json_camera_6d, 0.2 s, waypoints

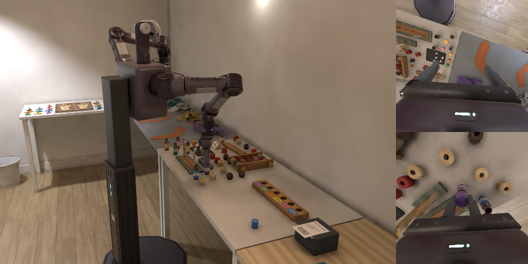R 51 148 1906, 0 96 30, -16 29 -94, 28. L -224 -325 2261, 0 96 30, -54 -25 80, 110. Base. Camera 809, 0 -95 -30
{"right": {"position": [0.051, 0.148, 1.906], "rotation": [0.986, 0.049, -0.157, -0.165, 0.291, -0.942], "gripper": 0.028}, "left": {"position": [-0.224, -0.325, 2.261], "rotation": [-0.842, 0.160, -0.516, -0.540, -0.249, 0.804], "gripper": 0.110}, "base": [0.000, 0.000, 0.000]}

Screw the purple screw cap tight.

{"right": {"position": [0.051, 0.150, 1.905], "rotation": [0.986, 0.048, -0.158, -0.165, 0.291, -0.942], "gripper": 0.000}, "left": {"position": [-0.223, -0.325, 2.260], "rotation": [-0.842, 0.160, -0.515, -0.540, -0.250, 0.804], "gripper": 0.110}, "base": [0.000, 0.000, 0.000]}
